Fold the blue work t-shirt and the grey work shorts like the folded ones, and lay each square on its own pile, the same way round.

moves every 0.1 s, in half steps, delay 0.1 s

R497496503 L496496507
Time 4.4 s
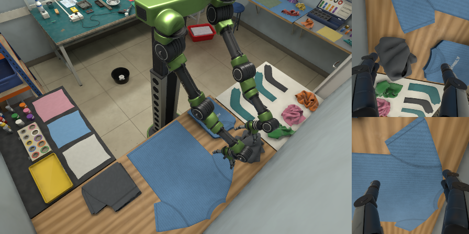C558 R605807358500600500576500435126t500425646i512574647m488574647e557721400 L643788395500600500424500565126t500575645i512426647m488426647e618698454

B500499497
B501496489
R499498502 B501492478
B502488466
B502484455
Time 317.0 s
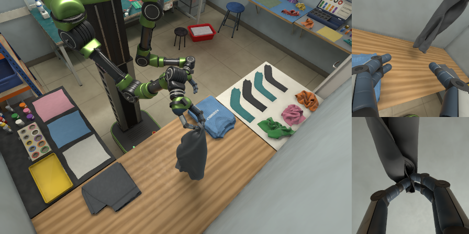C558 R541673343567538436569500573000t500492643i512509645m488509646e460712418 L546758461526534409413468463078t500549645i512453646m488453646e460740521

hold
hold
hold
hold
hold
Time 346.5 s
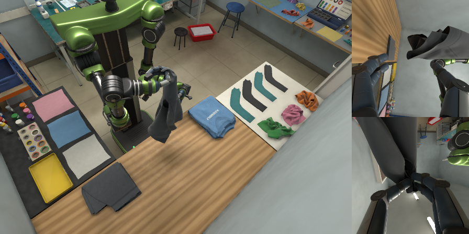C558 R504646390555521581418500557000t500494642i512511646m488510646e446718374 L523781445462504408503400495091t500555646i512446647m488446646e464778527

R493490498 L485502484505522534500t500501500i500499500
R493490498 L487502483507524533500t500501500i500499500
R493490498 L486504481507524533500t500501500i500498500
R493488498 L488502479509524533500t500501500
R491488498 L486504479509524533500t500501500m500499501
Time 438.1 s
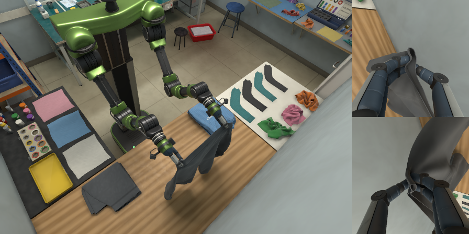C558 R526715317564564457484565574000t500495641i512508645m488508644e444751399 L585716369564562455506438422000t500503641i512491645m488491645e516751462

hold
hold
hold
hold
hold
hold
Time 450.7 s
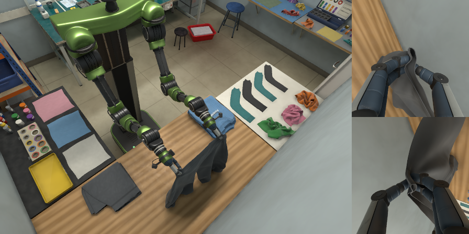C558 R526746317563565458484564575000t500495641i512508645m488508644e436762408 L585747369563564456507439421000t500503641i512491645m488491645e510762473

R456538550505500505500 L456538550505500503500
R454538551 L456538550505500505500
R454538551505500505500 L456538550505500505500
R454538551505500505500 L456536550505502505500
R456538550506500507500 L457538552505502505500
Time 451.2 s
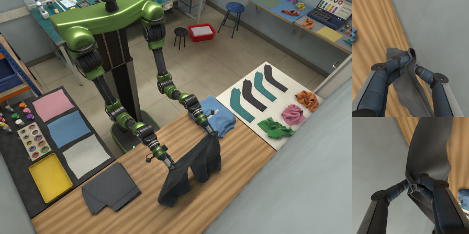C558 R517755327562568460482562577000t500495641i512508645m488508644e428769417 L576755379562567458508442419000t500503641i512491645m488491645e503769482

R456538550506500507500 L457536552505502505500
R454538551506500507500 L457538552507500504500
R454538551505500505500 L456538550507500504500
R454538551505500505500 L456538550507500504500
R456540550505500505500 L456538550507502504500
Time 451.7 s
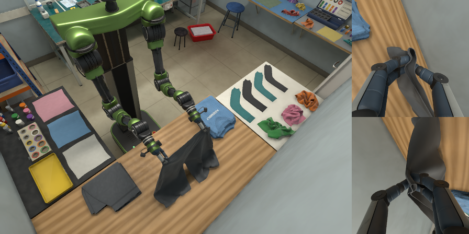C558 R508763338559572463480558579000t500495641i512508645m488508644e419774426 L567764390559570461509446416000t500503641i512491645m488491645e496774492

R457538546506500507500 L459538547505502505500
R470526534 L472528533
L485514519
L496502507502500501500
hold
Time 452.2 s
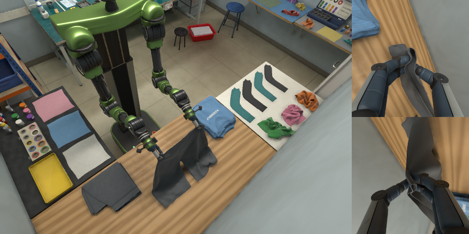C558 R502769345557574465478555581000t500495641i512508645m488508644e413777433 L560770397558572462509448415000t500503641i512491645m488491645e491777501

hold
L499498502
R497498503
hold
R493502506 L495502505
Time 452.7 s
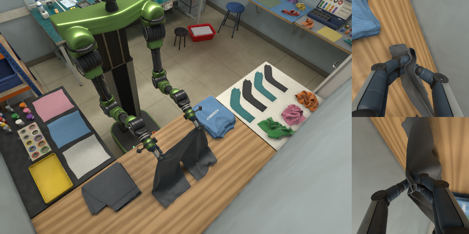C558 R502769345557575465478554581000t500495641i512508645m488508644e413777433 L560770397557573463509449414000t500503641i512491645m488491645e491777501

R482516518502500501500 L485514519501500502500
R470530532503500503500 L471528531503502503500
R462540542505502503500 L462538542505502503500
R459542547504502505500 L459542545505502503500
R459544545505500505500 L459544547505502503500
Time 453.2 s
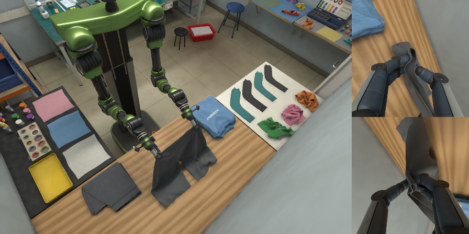C558 R498775350555576466478553582000t500495641i512508645m488508644e408778438 L556775401556575464509451413000t500503641i512491645m488491645e489778506

R462542542 L464542541505502505500
R473528529 L477528529
L488514516
hold
R498500501 L499500502
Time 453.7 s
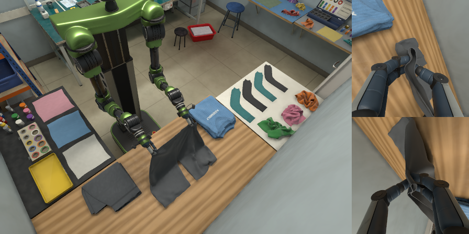C558 R492781356554578468476550583000t500495641i512508645m488508644e401780445 L551781408554577466510454412000t500503641i512491645m488491645e484780515

hold
hold
hold
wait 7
R485514515502500501500 L488514516502500499500
R473530529503500503500 L475530530504502501500
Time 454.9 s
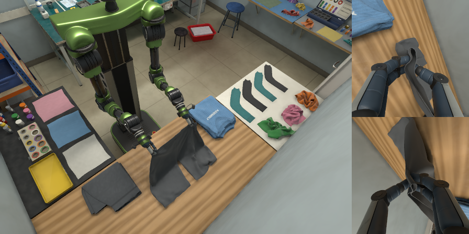C558 R492781356554578468476550583000t500495641i512508645m488508644e401780445 L550781408554577466510454412000t500503641i512491645m488491645e484780515

R462542540505502505500 L464544541505502503500
R459544545504502505500 L459544545505504505500
R461546545505500505500 L459546545505502505500
R461550545505500505500 L461548545507504504500
R462550542505500505500 L462550542507504504500
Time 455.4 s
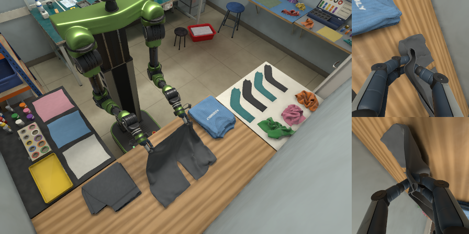C558 R485789364552580470475547585000t500495641i512508645m488508644e393780453 L544790415552579468509457410000t500503641i512491645m488491645e480780524

R462550542506500507500 L464550541507504504500
R462548542506500507500 L462550542507504504500
R462548542505500505500 L462550542
R462550542505500505500 L462548542505504505500
R462552542506500507500 L462550542507504504500
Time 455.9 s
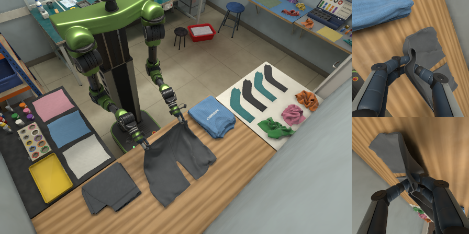C558 R478800372549583474474543587000t500495641i512508645m488508644e385778461 L536800424549582471508462408000t500503641i512491645m488491645e475778535

R462550540506500507500 L464550541507504504500
R463552540508500506500 L464552541507504504500
R463552540508500506500 L464552541508504506500
R463552540509502508500 L464554541508504506500
R463554540509502508500 L465554539510506505500
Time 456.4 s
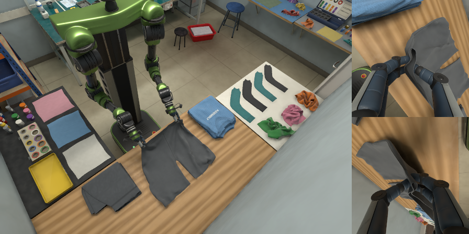C558 R470811381545586478472537589000t500495641i512508645m488508644e377776468 L529811432546585473507467406000t500503641i512491645m488491645e473776545

R465554539510504507500 L465554539510506505500
R467554537510504507500 L465554539510506505500
R467554537510504507500 L467556538510506505500
R467554537510502507500 L467556537508506506500
R468552534509502508500 L468552534508506506500
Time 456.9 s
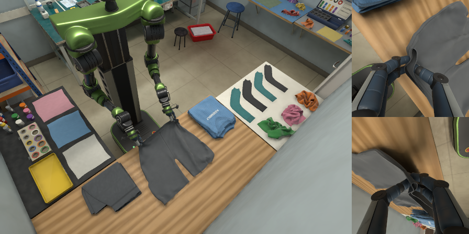C558 R463823389540590483472529592000t500495641i512508645m488508644e372773472 L522823441542588478504474404000t500503641i512491645m488491645e471774552

R470550532509502508500 L470550534507506504500
R471546529506502507500 L473546530505504505500
R475542528505500505500 L475542528505504503500
R476538526505500505500 L476538526503504503500
R479532523m500486494 L479532523502504501500
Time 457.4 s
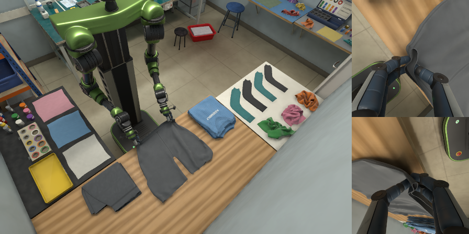C558 R457833396536593488472523593000t500495641i512508645m488508644e368771474 L516833447539590481501479402000t500503641i512491645m488491645e471772557

R481530520503500503500 L481530522502504501500
R484526517503500503500 L483526520502504501500
R485522515t500515492 L486524516
R489518512 L489518512
R490514509 L491516511502502499500
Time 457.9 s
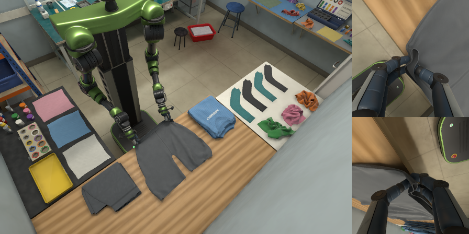C558 R454839400534594490471520594000t500495641i512508645m488508645e366770475 L512840451538591481499480402000t500503641i512491645m488491645e472770560

R491510507 L492510509
R493506506 L495508505
L497504503
hold
hold
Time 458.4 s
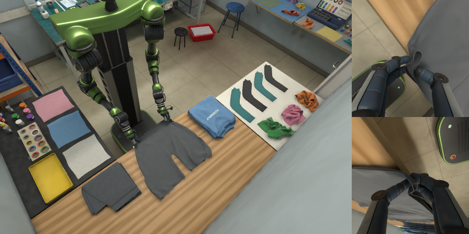C558 R452842401534594491471520594000t500495641i512508645m488508645e365769476 L511842453538591482498481402000t500503641i512491645m488491645e472770561

hold
Rt500513494i500488494m500488495
Rt500505498i500494497m500494498
R499500502t500493503i500504501m500504501
R496502507t500489504i500507502m500507502
R495502512t500485503i500511501m500510501
R496502514t500490502i500508501m500509501
R496502514t500493500i500507500m500507500
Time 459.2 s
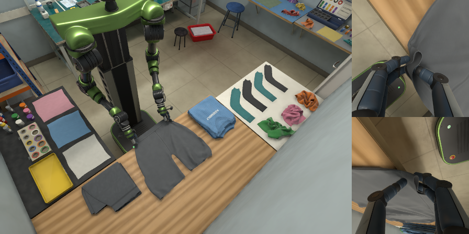C558 R452842403533594491471520594017t500482645i512516646m488516646e364769476 L511842453538591482498481402000t500503641i512491645m488491645e472770561

R493502512t500497500
R493502512t500496500i500505500m500505500
R492500515
R490500517t500494500i500506500m500505500
R487502520
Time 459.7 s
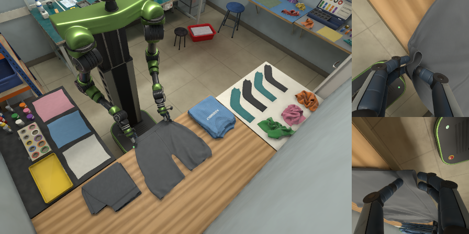C558 R450842405534594491471520594031t500476646i512523647m488524647e361768476 L511842453538591482498481402000t500503641i512491645m488491645e472770561

R485500521t500495500i500505500m500505500
R485500521
R485494521t500497500i500503500m500503500
R485492519
R486488516t500499500
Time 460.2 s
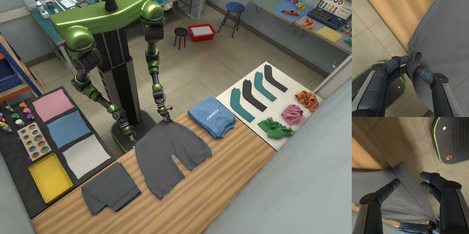C558 R447842410534594491471520594042t500469646i512529647m488529647e356766476 L511842453538591482498481402000t500503641i512491645m488491645e472770561

R491488511501500502500
R495482505 L501500502500502500500
R497474503
R495462505m500501500 L500500500501504502500
R494450508
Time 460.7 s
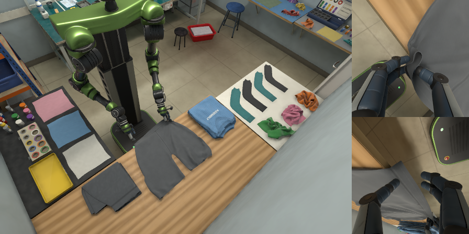C558 R446838412533594491471519594044t500469646i512530647m488530647e353764476 L511842453538591481497481402000t500503641i512491645m488491645e472770561

R497436511501502498500 L500498500500504500500
R499426513505504495500 L501498502500506500500
R507420519511508488500t500499500i500501500 L501500502500506500500
R519420522518512482500 L500500500500508500500
R529428523524518476500 L500500500500508500500
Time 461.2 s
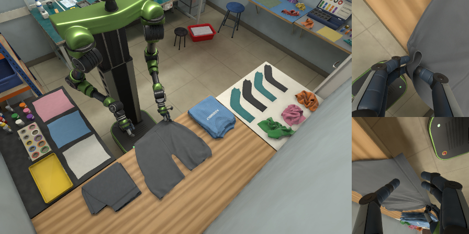C558 R446824414537593493475517595044t500469646i512530647m488530647e348760477 L511842453536591480493481402000t500503641i512491645m488491645e471770561

R537440521528520473500
R542452517529522471500m500501500 L501500502500506500500
R546460514529524471500 L500500500500506500500
R548468509529526471500
R548472507529526471500 L500500500500504500500
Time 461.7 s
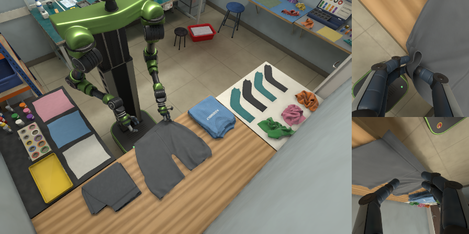C558 R454812418555584503492501600045t500468646i512531647m488531647e348760477 L511842453536591478489481402000t500503641i512491645m488491645e469770561

R549476503529524471500 L500500500500504500500
R548478501529524471500 L501500502500504500500
R547480497530526473500t500499500i500501500 L501500502500504500500
R546482493530526473500 L501500502500504500500
R545482489530526473500
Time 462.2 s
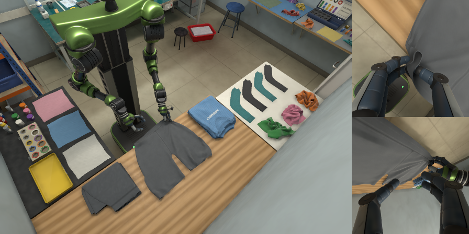C558 R465806419572569508509479597046t500468646i512531647m488531647e352763476 L511842453535591477486481403000t500503641i512491645m488491645e468770561

R544482487530526473500 L500498500500504500500
R546482485530528473500
R543484484530528475500 L498498501501504502500
R542484480530528475500m500501500 L498500501
R541486476528528475500 L500500500500504500500
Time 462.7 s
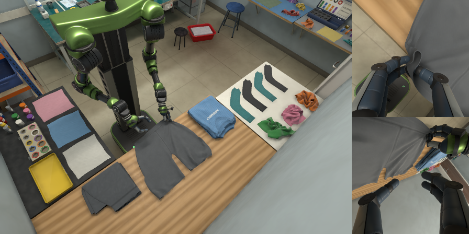C558 R475802415586551505522456587047t500467646i512531647m488531647e357767473 L511842453534591476483481403000t500503641i512491645m488491645e467769561

R540486472528528475500
R537488471528528475500
R535488469530528475500 L500500500500502500500
R534490467531528477500 L500500500500504500500
R534488465531528477500t500499500i500501500
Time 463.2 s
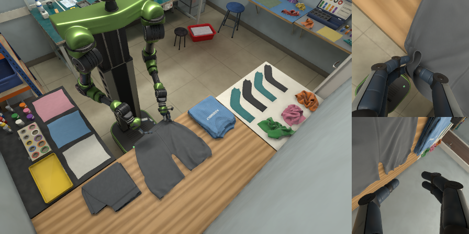C558 R483799409594534495527434570047t500467646i512531647m488532647e363770471 L511842453534591476482481404000t500503641i512491645m488491645e466769561

R533490463531528477500
R530492460531528477500 L499500502500502500500
R528494459531528477500
R525494457531530477500 L499500502500504500500
R525496457531530479500 L500498500
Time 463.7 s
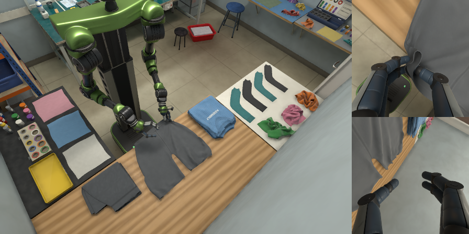C558 R490797400596519481526415547048t500467646i512532647m488532647e369773468 L511842453534591475480481404000t500503641i512491645m488491645e466769561

R523496456529530479500
R522498454529528479500 L500498500500502500500
R520500453531530479500m500501500
R517502451531530479500 L500500500501502502500
R517502451532530480500
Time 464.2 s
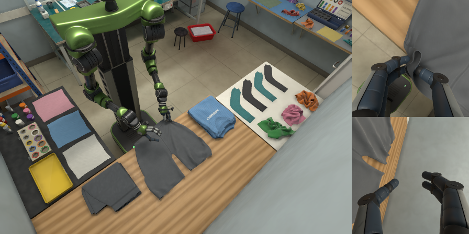C558 R495797390593510463519404521048t500467646i512532647m488532647e376776464 L511842453533591475478481404000t500503641i512491645m488491645e465769560

R515504452532530480500 L500500500500504500500
R513506452532530480500
R512508453532530480500
R511508451532530480500 L499500502500502500500
R509510452532530480500
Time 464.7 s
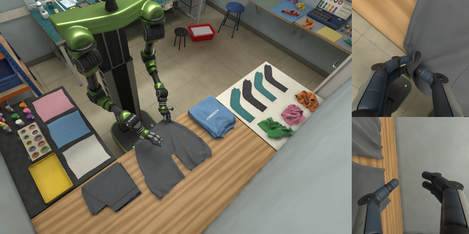C558 R498798379584507446505400495048t500467646i512532647m488533647e382778460 L511842453533591474476481405000t500503641i512491645m488491645e464769560

R509512452532530480500t500499500i500501500 L499500502498502501500
R508512454532530480500 L498498501498502501500
R508514454532530480500 L500498500500504500500
R506516457532530480500
R504516457532530482500
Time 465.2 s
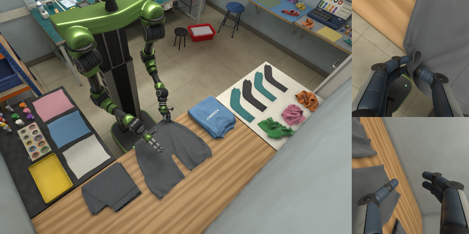C558 R499801368571510430487405472050t500466646i512533647m488533647e389779455 L511842453532591473475481405000t500503641i512491645m488491645e464769560

R502518458532528482500 L499500502500502500500
R502518458532528482500
R503520460532530482500 L499500502500502500500
R504520462532530482500 L498500501500502500500
R502520464532530482500
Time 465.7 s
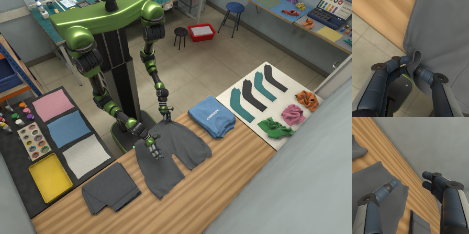C558 R500805358556520420466417456050t500466646i512533647m488533647e395780451 L511842453532591473473481406000t500503641i512491645m488491645e463769560

R500518471527524486500 L498498501500502500500
R499510484
R498504494507506496500
hold
hold
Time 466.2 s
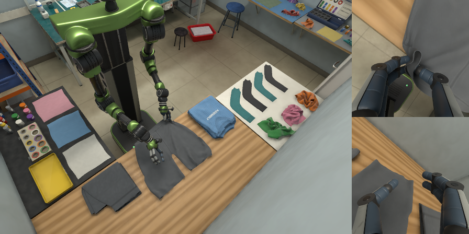C558 R500809354547528416454427450050t500466646i512533647m488533647e399780447 L511842453531591473472481406000t500503641i512491645m488491645e463769559

hold
hold
R500498500
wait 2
R499506490511510495500
R500514479522520490500 L501500502500502500500
R502522472531528485500
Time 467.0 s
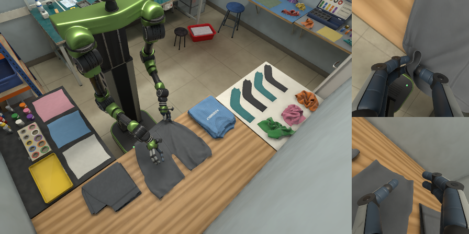C558 R500809353547528416453428449050t500466646i512533647m488533647e400780447 L511842453531591473472481406000t500503641i512491645m488491645e463769559

R502524472535530484500
R503524474535530484500 L498498501500502500500
R503522474535530484500i500501500m500501500
R504522476533530484500 L498498501500502500500
R502522479533530484500 L499500502500502500500
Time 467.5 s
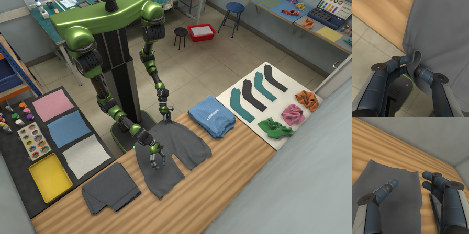C558 R500814347533544417434448446050t500466646i512533647m488533647e406779441 L511842453531591472471481406000t500503641i512491645m488491645e462769559

R503522482532530482500 Lt500486492
R506520484534528482500 L499500502500504500500
R506520486535528484500
R507518488535528484500
R505518490535530486500
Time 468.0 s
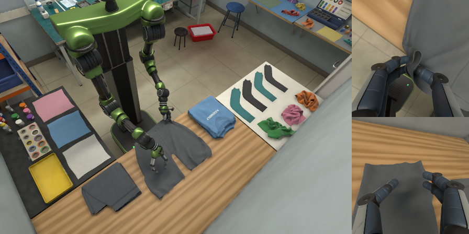C558 R501820343522561424417470452050t500466646i512533647m488533647e411778436 L511842453530591472469481407000t500503641i512491645m488491645e462769559

R508516491535530484500 L498498501500502500500
R510514493534528486500
R511512495533526484500t500499500
R511510495530524487500 L499498502500502500500
R510508497528522488500
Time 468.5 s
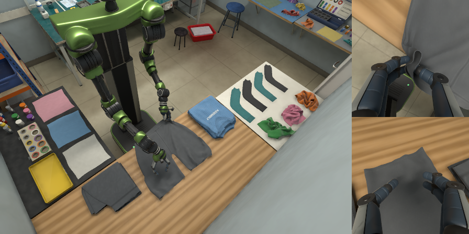C558 R503824341515576437406491466050t500466646i512533647m488533647e417776430 L511842453530591471468481407000t500503641i512491645m488491645e462769559

R508506498524520489500
R508504500520518490500
R506504500517514493500 L498500501498502501500
R504502501513510494500
R502500499509508495500
